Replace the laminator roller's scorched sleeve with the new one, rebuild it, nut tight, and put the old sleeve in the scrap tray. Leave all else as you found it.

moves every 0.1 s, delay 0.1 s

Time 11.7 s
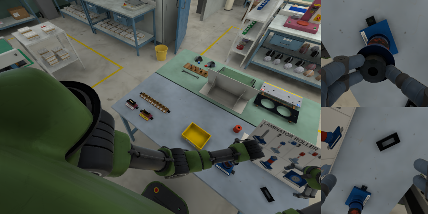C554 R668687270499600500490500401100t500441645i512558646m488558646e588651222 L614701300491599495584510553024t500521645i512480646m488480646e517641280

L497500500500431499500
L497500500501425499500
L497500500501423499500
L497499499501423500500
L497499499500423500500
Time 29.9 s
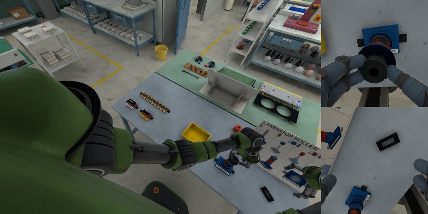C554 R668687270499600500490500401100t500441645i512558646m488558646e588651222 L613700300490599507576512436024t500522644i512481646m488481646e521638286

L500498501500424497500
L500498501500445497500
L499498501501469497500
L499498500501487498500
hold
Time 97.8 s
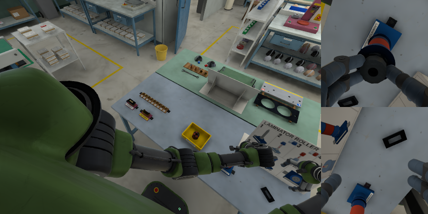C554 R666687275500600500493500400086t500448646i512551647m488551647e587651223 L613700300494599491547511587024t500521645i512480646m488480646e522638278

L498499498501576498500
L498498499501556497500
hold
hold
L498498500
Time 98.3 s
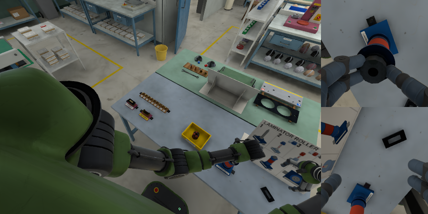C554 R666687276500600500493500400086t500448646i512551647m488551647e587651223 L613700300491600497593509536024t500521645i512480646m488480646e516642280

hold
hold
hold
L498498500500497500500t500488496i500508497m500508497
L498497500500491500500t500499500i500501500m500501500
L497497500500472500500t500501500i500499500m500499500
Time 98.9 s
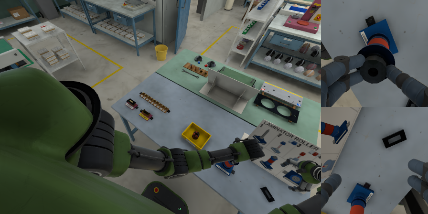C554 R666687276500600500493500400086t500448646i512551647m488551647e587651224 L613700300491600497591510540027t500523645i512479646m488479647e516642280

L497498500500451500500t500502500i500497500m500498500
L497498500500435500500t500502500i500496500m500496500
L498499500501428500500t500502499i500496500m500496500
L499499501501425499500
L499498501502424499500
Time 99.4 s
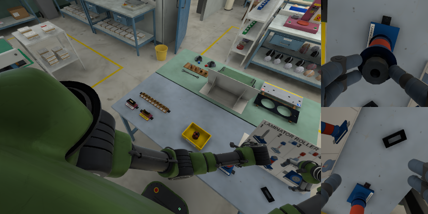C554 R666687276500600500493500400086t500448646i512551647m488551647e588651224 L613700300497599490526511596035t500527645i512475646m488475647e523637278

L499498501501424499500
L498498501500424500500i500499500m500499500
L497498501499425499500t500500501
L497498501498425499500m500499500
L496498500499425499500m500499500
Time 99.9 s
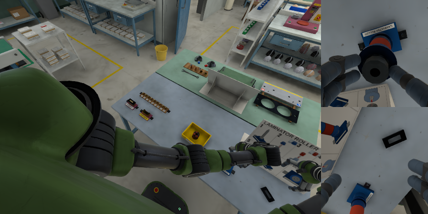C554 R666687276500600500493500400086t500448646i512551647m488551647e587651224 L613700300509599491437512577036t500527645i512474646m488474647e535626280

L496498500499424499500
L496498499499424499500
L497498499499424499500
L497498499499425500500
L497498499499425501500t500500499
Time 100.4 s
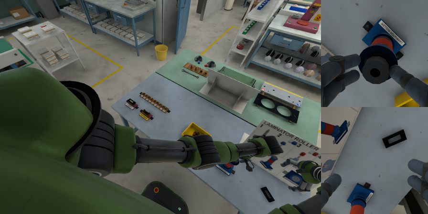C554 R666687276500600500493500400086t500448646i512551647m488551647e588651224 L613700300514599505405515474037t500528646i512474646m488474647e540618285

L497498499499424501500
L498498499498424501500
L497499499497424501500
L498498499496424501500
L498499499496425500500t500500501
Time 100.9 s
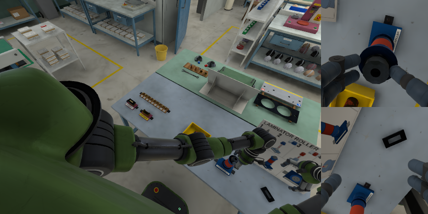C554 R666687276500600500493500400086t500448646i512551647m488551647e587651223 L613700300503599513476513404037t500528645i512474646m488474647e534625289

L498499499497425500500i500499500
L498499499497425499500
L498498499498424499500
L499498499499424498500
L499499499500424498500
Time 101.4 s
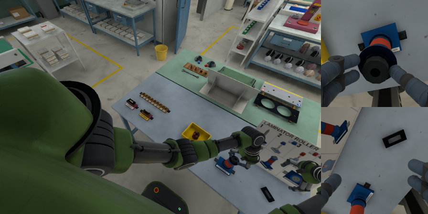C554 R666687276500600500493500400086t500448646i512551647m488551647e588651223 L613700300492599508564511424037t500528646i512473646m488474647e522637287

L499500499500425498500
L499500499500429498500
L500499499500448498500
hold
hold
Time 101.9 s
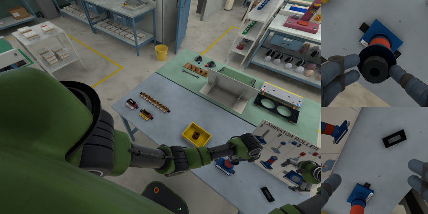C554 R666687276500600500493500400086t500448646i512551647m488551647e588651224 L614700300490600500599510497037t500528646i512473646m488474647e516642282

hold
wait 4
L498499500
L497499500
L497499501500499500500
hold
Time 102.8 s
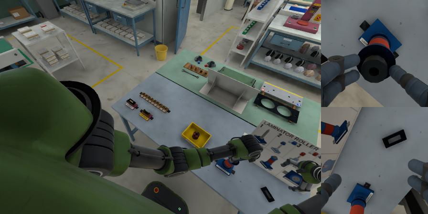C554 R666687276500600500493500400086t500448646i512551647m488551647e588651224 L613700300490600500600510500037t500528646i512473646m488474647e516642282

L498499500
hold
hold
L500500499500502500500t500494500i500508500m500505500
L501500499500504500500i500510500
L501500499500507499500i500504500m500505500
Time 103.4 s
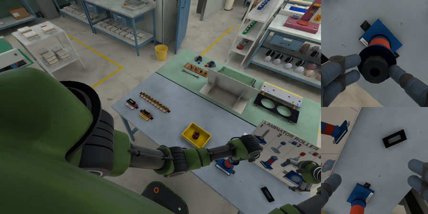C554 R666687276500600500493500400086t500448646i512551647m488551647e588651224 L614700300490600501600510499029t500524646i512479647m488477647e516642282

L499500499500509499500t500501500i500505500m500505500
L499500499500513499500t500498500i500501500m500501500
L498499499500520500500t500489497i500509498m500507498
L499499499500537501500t500479492i500515495m500513496
L498499499500556501500t500475488i500520492m500517493
